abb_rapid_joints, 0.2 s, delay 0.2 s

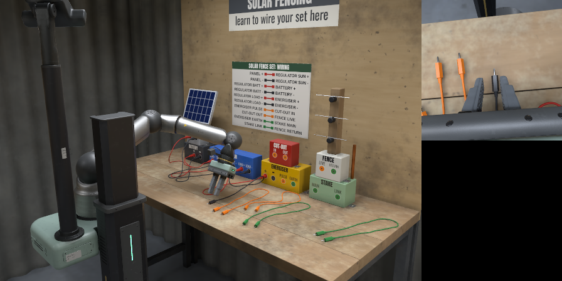R joints 63 74 -78 93 48 92 121, -119 -429 51, 0 50 -87, 100 -1 0, 25. Torso joints 484. Base. Camera -1193 587 630, 71 -66 -24, -68 -73 -1
MoveAbsJ [62.5,73.8,-77.8,93.2,48.2,92.3,120.6], vmax, fine, tool0;
g_MoveTo 24.5;
Set_torso [484.3];
Set_base [0.0,0.0,0.0];

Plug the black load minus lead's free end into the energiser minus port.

MoveAbsJ [62.2,74.9,-76.5,93.6,49.5,90.8,121.0], vmax, fine, tool0;
